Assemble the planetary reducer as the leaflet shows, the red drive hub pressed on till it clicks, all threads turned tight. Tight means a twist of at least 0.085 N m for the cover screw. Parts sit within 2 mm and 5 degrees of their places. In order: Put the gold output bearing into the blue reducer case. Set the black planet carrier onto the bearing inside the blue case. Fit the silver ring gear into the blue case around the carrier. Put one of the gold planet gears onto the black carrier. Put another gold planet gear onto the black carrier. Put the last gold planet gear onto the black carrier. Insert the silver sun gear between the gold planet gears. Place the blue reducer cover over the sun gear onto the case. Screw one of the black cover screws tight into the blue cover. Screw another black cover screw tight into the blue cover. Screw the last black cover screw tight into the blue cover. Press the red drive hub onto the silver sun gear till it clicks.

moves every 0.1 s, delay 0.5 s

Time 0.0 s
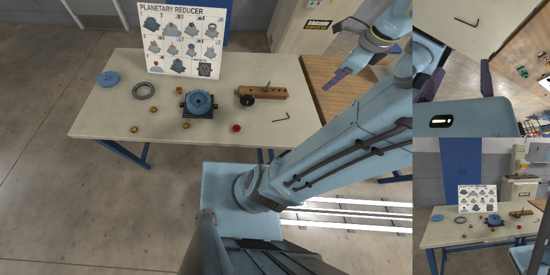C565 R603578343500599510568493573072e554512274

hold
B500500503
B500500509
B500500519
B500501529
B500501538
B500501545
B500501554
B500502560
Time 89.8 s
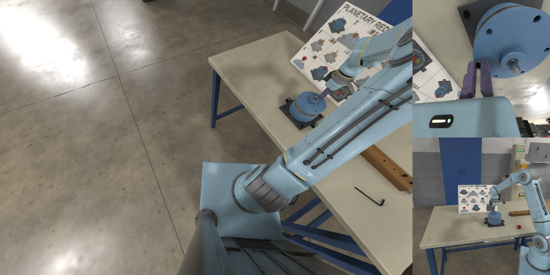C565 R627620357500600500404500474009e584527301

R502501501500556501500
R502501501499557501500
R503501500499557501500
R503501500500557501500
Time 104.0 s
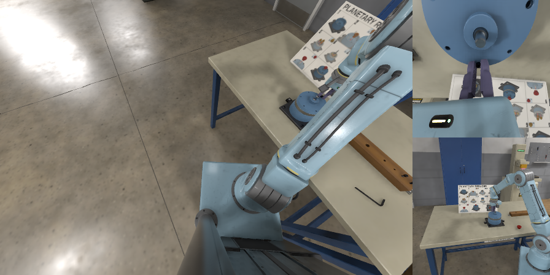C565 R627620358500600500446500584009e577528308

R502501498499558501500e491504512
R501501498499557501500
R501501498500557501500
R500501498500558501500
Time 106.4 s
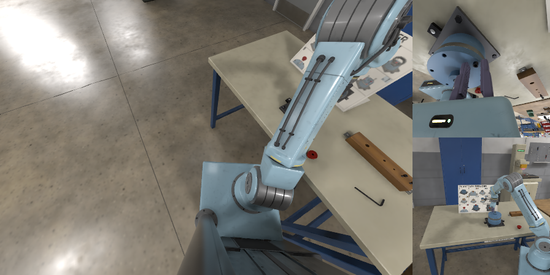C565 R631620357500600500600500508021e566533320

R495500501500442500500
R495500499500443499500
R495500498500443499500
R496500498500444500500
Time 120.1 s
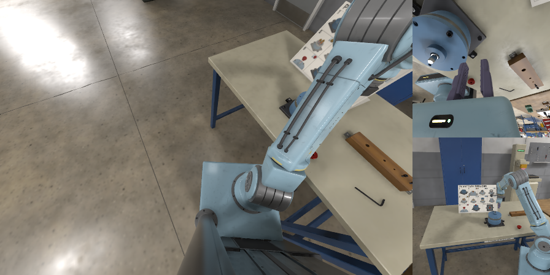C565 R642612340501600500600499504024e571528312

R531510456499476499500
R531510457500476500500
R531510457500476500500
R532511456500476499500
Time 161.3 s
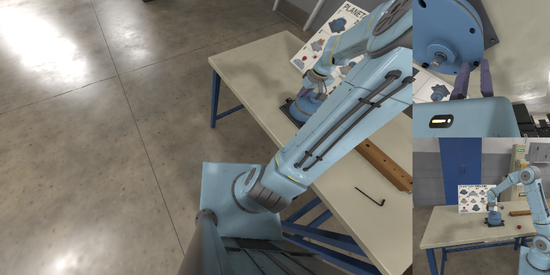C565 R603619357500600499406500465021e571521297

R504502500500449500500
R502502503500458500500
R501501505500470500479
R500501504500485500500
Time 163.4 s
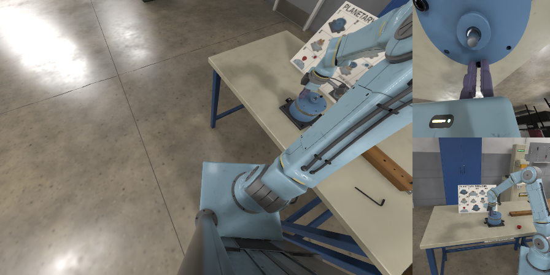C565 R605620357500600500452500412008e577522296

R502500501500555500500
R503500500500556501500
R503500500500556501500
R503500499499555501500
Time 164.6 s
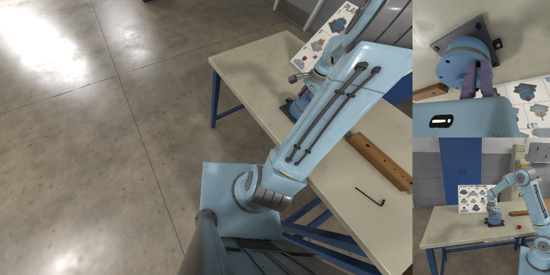C565 R605620359500600500483500599008e564523304

R499501496499559502500
R499501497500554501500
R500501498500543501500
R500501499500529501500
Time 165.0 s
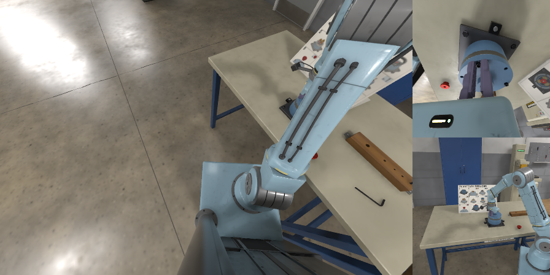C565 R606620358501600501564499577009e558523308

R500501500500514500500
hold
R500501500500501500500
hold
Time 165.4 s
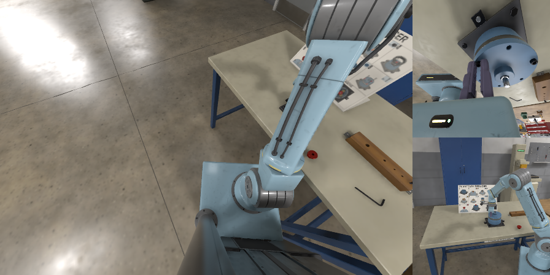C565 R606620358501600501600499506009e553525313

hold
R500500500500500500510
R500500500500500500508
R500499500
R501497500
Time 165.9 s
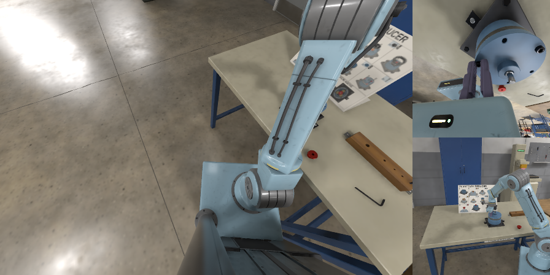C565 R606620358501600500599499488009e551526314

R501490500
R501482498500500500507
R506475492500497500500
R515474485500494500500
R526487474500489500500
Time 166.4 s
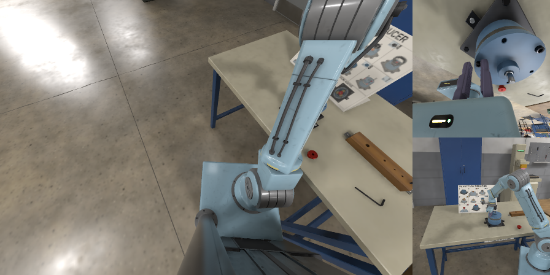C565 R607620357501600500599499488017e551526314

R533502466500485500500
R536508463500483500500
R537509462500483500500
R537509461499483500500
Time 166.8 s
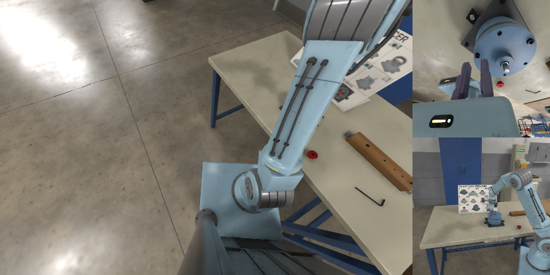C565 R609611355501600501600499491024e552523308

R537509461499483499500
R536508462500484499500
R537508462500484500500
R538509462500483500500
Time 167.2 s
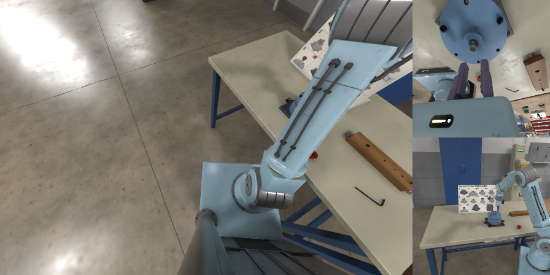C565 R621611343500600501599500510024e559522304

R537509462500483499500
R536509461500483499500
R537508461500483499500
R537508462500483500500
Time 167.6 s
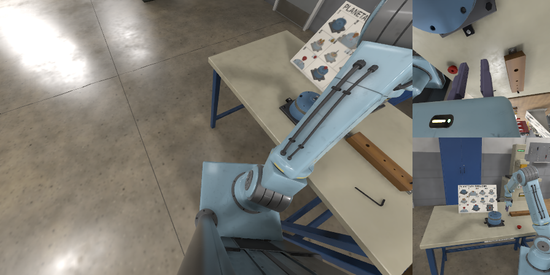C565 R637615326500600500594500535024e570523301

R536508463500483500500
R537509462500483499500
R537509461499483499500
R537508461499484499500
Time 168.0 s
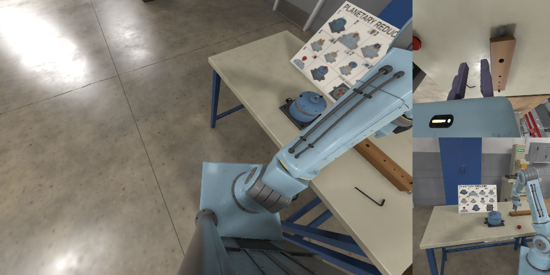C565 R655619306500600500580500561024e587527297

R537508462500484499500
R535508463500484499500
R531507466500485500500
R524506475500489500500
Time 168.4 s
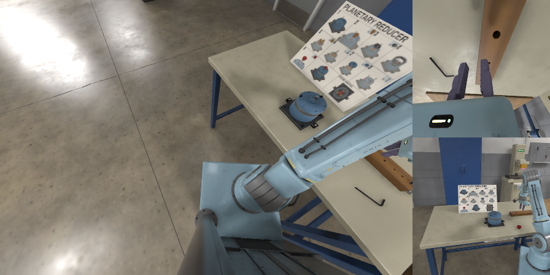C565 R671623290500600500561500579024e601533290

R516504484500493499500
R507502493
R502500497
R500500500500500500500
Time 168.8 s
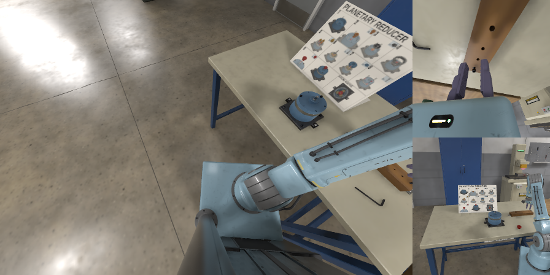C565 R685626275500600500543500590024e612538283

hold
hold
R498504500
R495509500
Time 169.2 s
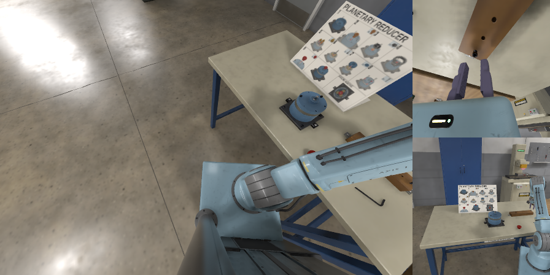C565 R693628267500600500532500595024e618543278

R495511500
R497510500
R498509499
R499508499
R500505499
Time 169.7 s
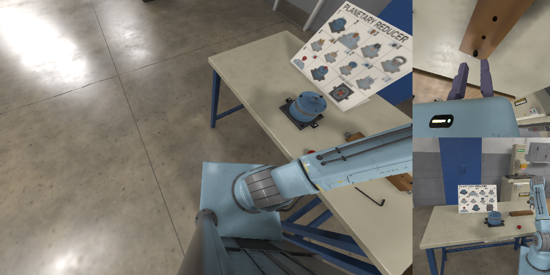C565 R692629267500600500532500595024e618543278

R500502500
hold
hold
R500500500500500500476
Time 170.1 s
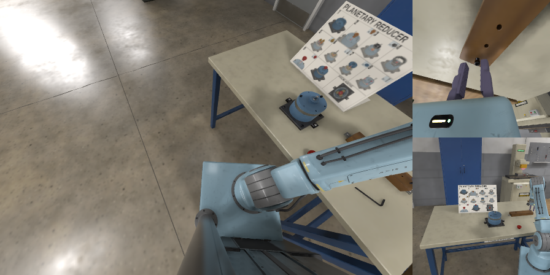C565 R691634267500600500532500595024e619544278

hold
hold
hold
hold
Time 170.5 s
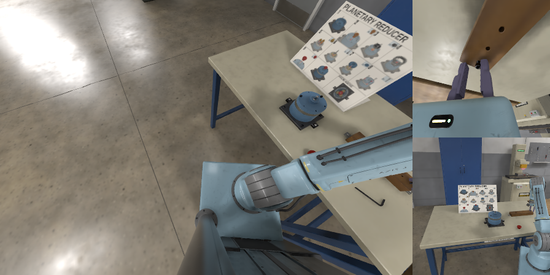C565 R691634267500600500532500595024e619544278

hold
hold
hold
R500490500
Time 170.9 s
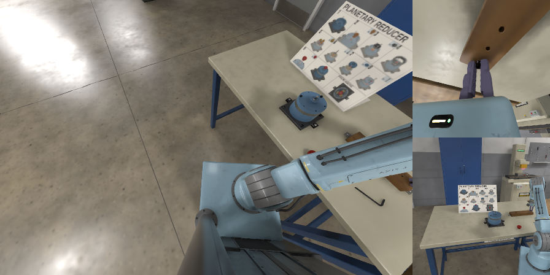C565 R690634267500600500532500595009e619544278

R500479500
R498466502
R495459505500497500500
R487467511500484500500
R480483518500469500500
R474491525499459500500
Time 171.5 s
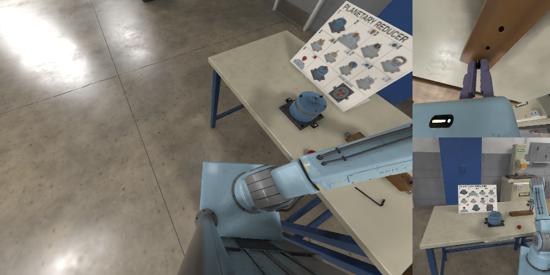C565 R690633267500600500532500595009e618543278

R468492530499455500500
R466493531500454500500
R467493531500454500500
R467493531500454500500
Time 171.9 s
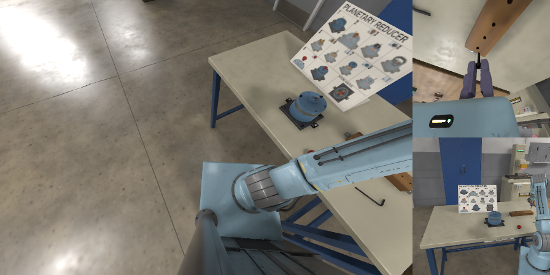C565 R688618269500600500522500598009e612537278

R467493531500454500500
R467493531500453500500
R467493531500453500500
R467493531500454500500
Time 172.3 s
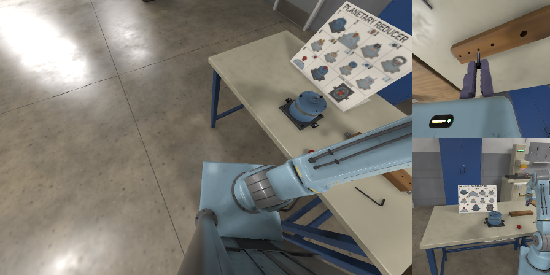C565 R675614281500600500458500591009e601528277

R467493531500454500500
R467493531500455500500
R467493531500454500500
R467493531500454500500
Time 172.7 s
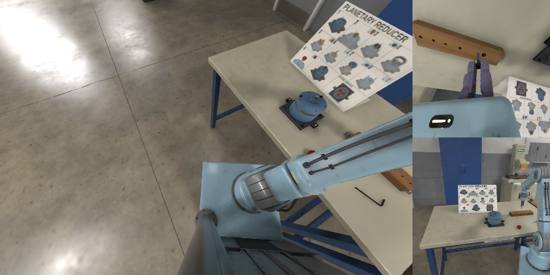C565 R659611297500600500406500533009e588521276

R467493530500454500500
R467493531500454500500e489496498
R468493530500455500500
R469494529500454500500
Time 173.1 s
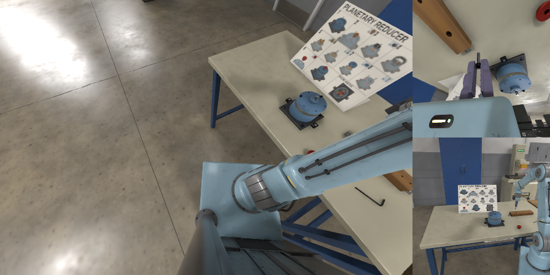C565 R644608310500600500407500464009e580518276

R470495528500455500500
R476502523500464500500
R482509518500474501500
R489515510500486501500
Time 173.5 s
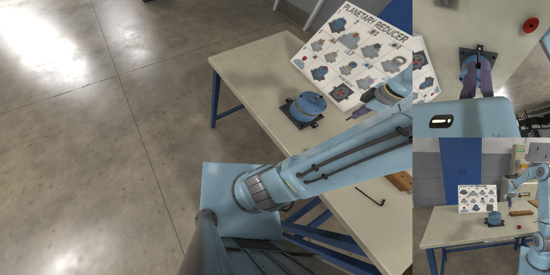C565 R632605322500600500444500417009e576516275

R495517504
R499511501
hold
hold
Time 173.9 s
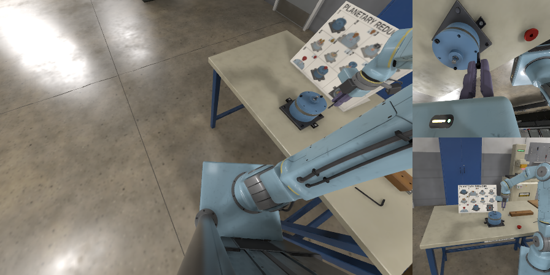C565 R618604335501600500510500400009e574516278

R500504499
R500508498
R500509499
R500507500
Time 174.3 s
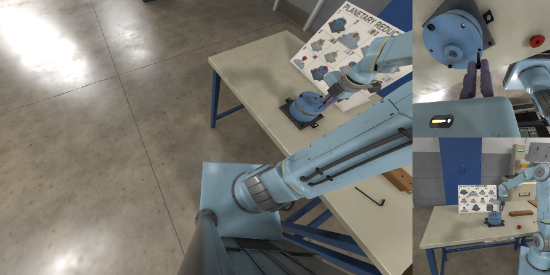C565 R616610337500600500518500402009e575517279

R500506501
R500507501
R500510500
R500513500
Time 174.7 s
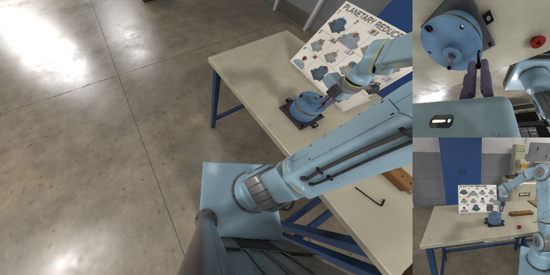C565 R616611336500600500518500402009e576517279

R500514500
R500512500
R500507500
hold
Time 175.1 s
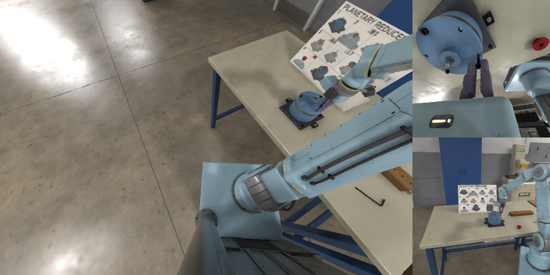C565 R616615337500600500517500402009e578518281

hold
R500503500500512500500
R499503500500526500500
R499503500500539500500
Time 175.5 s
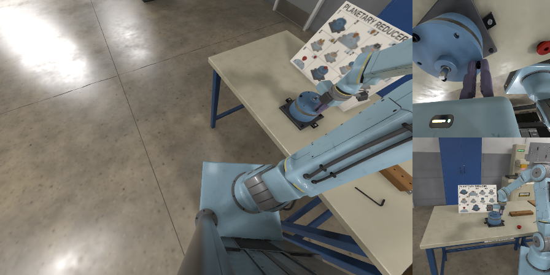C565 R616620337500600500517500402009e580519282

R499503500500548501500
R499503500500552501500
R499503501499553500500
R499503501499553500500
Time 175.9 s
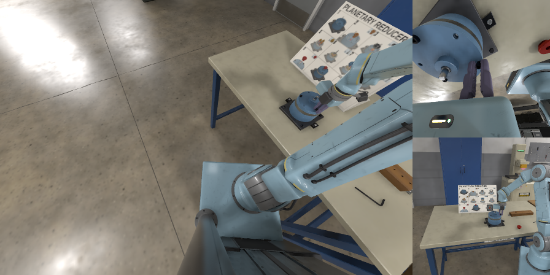C565 R616620337500600500510500401009e580519282

R499503501500553500500
R500503501500554501500
R500503501500554501500
R500503501500553501500
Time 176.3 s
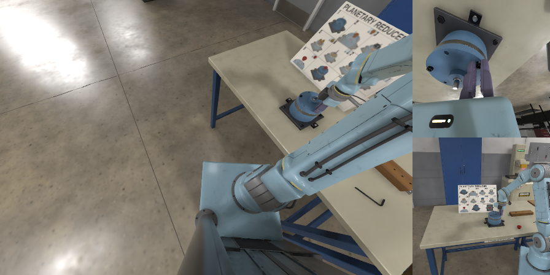C565 R615620337500600501446500416009e577519285

R501504501500553501500
R501504501499554501500
R501504501499553501500
R501504501500553501500
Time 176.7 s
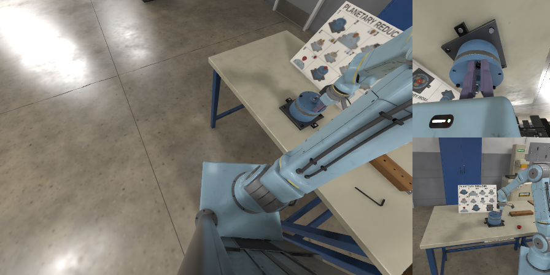C565 R615620338500600501402500480009e574518287

R502504501500554501500
R502504500500555501500
R502504500500555501500
R502504500500555501500
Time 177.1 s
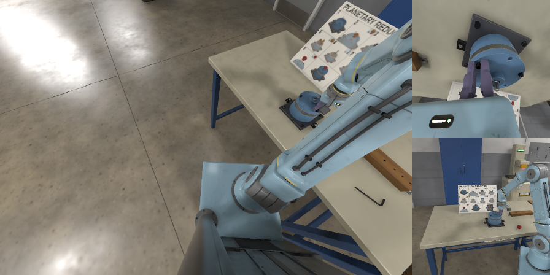C565 R615620338500600501423500564008e570519291

R502504499500556501500
R501504499500556501500
R501504499500556501500e496502508
R501504498501556501500
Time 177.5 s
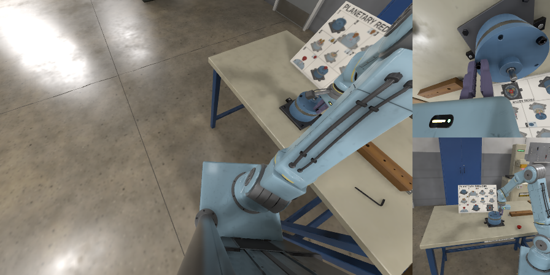C565 R616620339501600501495500600008e567519295

R501504498501557501500
R500505498500557501500
R500505498500558500500
R499505498500559501500
